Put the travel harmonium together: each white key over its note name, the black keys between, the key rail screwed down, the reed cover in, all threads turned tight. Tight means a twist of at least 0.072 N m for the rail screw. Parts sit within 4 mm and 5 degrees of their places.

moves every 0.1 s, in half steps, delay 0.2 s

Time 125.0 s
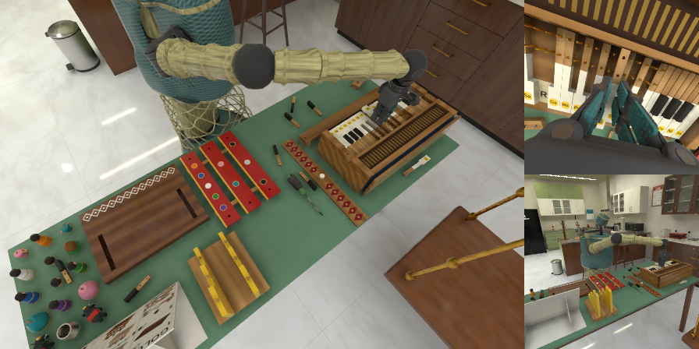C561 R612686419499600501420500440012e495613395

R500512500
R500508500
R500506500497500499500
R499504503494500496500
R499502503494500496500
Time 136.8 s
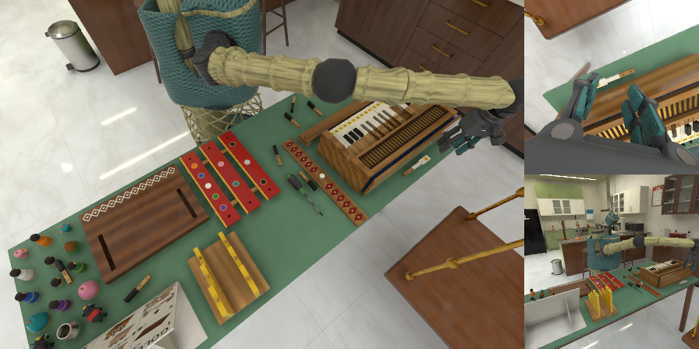C561 R661680379488599502401488512048e548618387

R487550501505564509500
R487548501505564509500
R487548501507560507500
R489542502505544504500
R491534501504524502500
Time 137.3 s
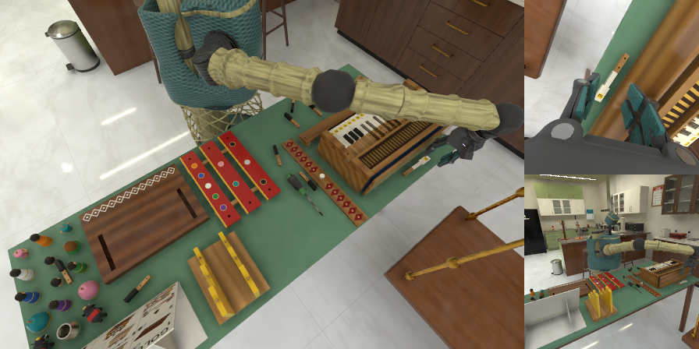C561 R658694380483598515428478566048e548625384

R494518501503510501500
hold
hold
hold
hold
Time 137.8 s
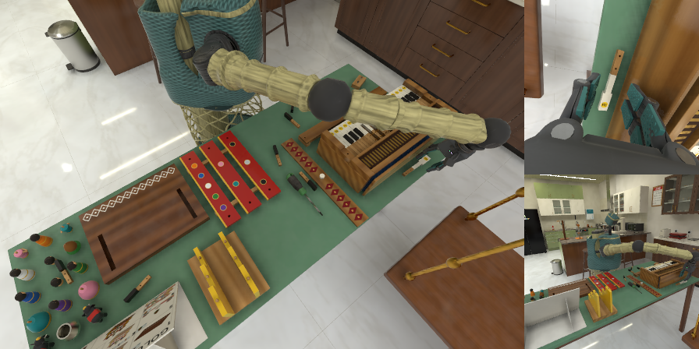C561 R656702380485597522445474580048e546627380

hold
hold
R497520507496500498476
R494542513493500497500
R494552513495502496500
R493550511495502496500
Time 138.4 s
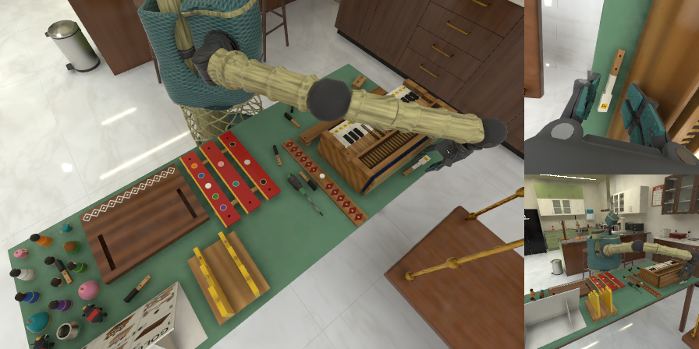C561 R656705381486597520445476580040e546627380

R493542507
R496528505
R498514504
hold
hold
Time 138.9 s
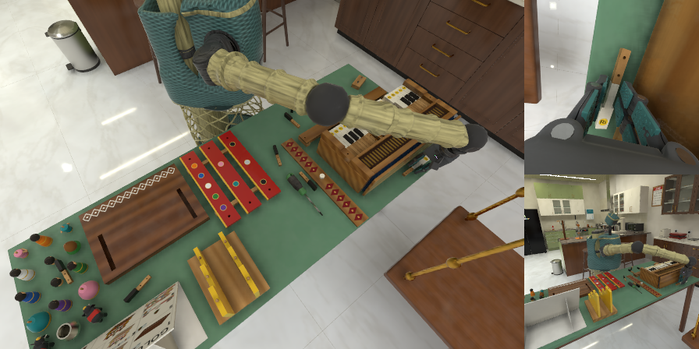C561 R654716383488598517445479581024e544629377

R501498502500500500482
hold
hold
hold
hold
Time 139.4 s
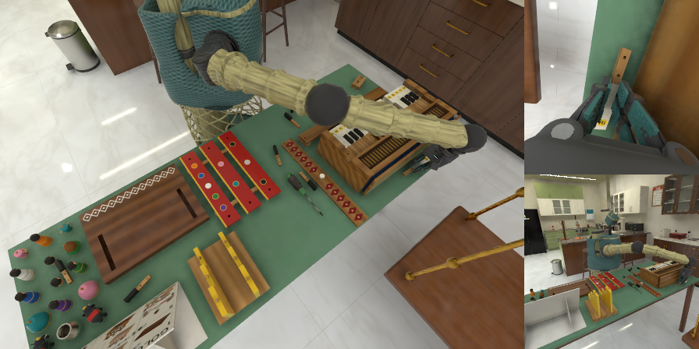C561 R654716383488598517445479581013e544629377

hold
R504472495500494500500
R508440490500486500500
R509412488499472498500
R509402485496458498500
R513396483496450498500
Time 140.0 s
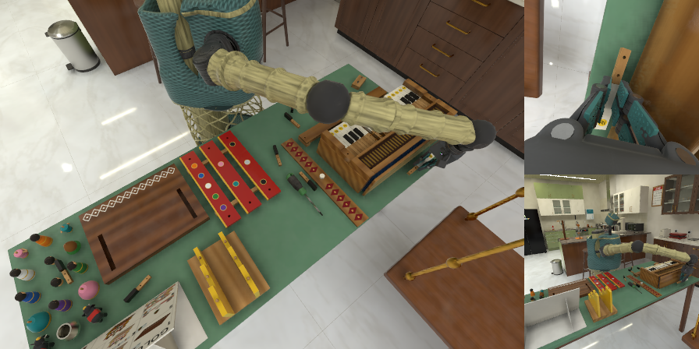C561 R655707381487598516439479576013e545628378

R512398488497448499500
R502404511497448499500
R492414537499448498500
R480446571499450498500
R472480592499450498500
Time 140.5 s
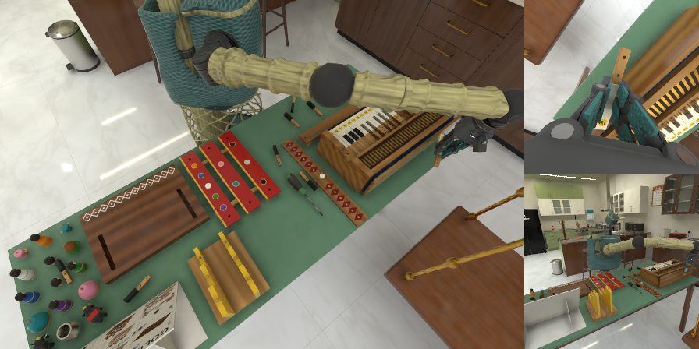C561 R657681380484598507410482540013e546619384

R469498599501448497500
R467504600501448497500
R465506601502450499500
R465506601503450498500
R465506601503450498500
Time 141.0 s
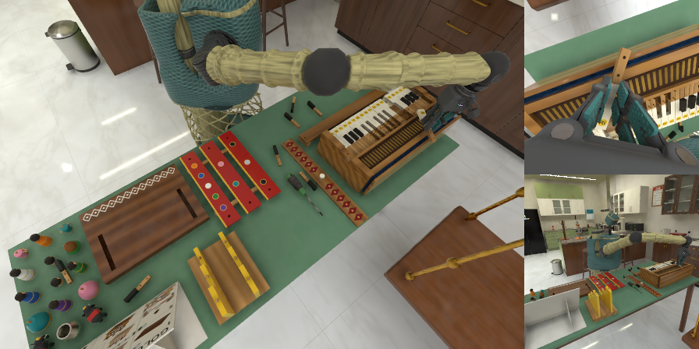C561 R649677405485599498401485493013e540608384

R466508598503450498500
R470508593503454498500
R473510579502460499500
R479516555502474499500
R488520533502486499500
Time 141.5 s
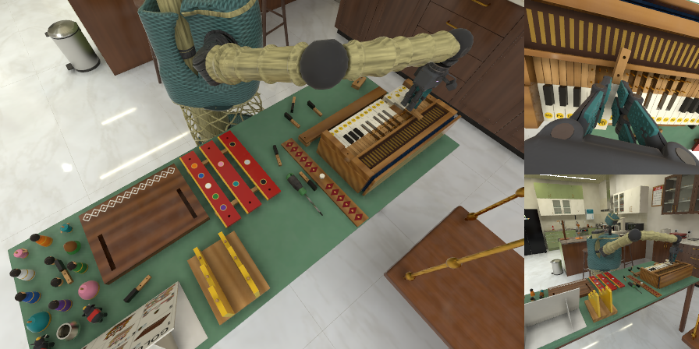C561 R640679431490599493415488449013e538603385

R495514515
R498504504
hold
hold
hold
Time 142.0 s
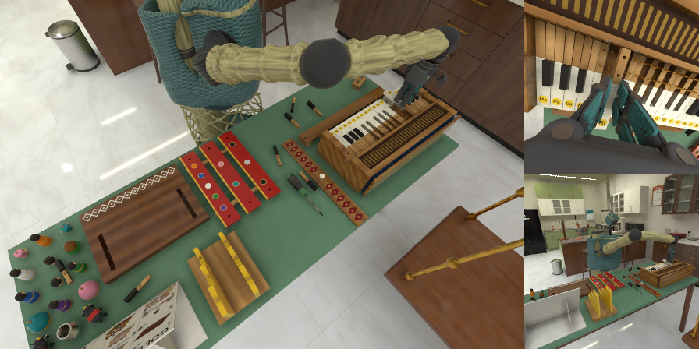C561 R637682438491599493420488441013e538603385

hold
R500500500
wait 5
R500500500
R499504498
R499508498
R500510500
R498510501
R498510501
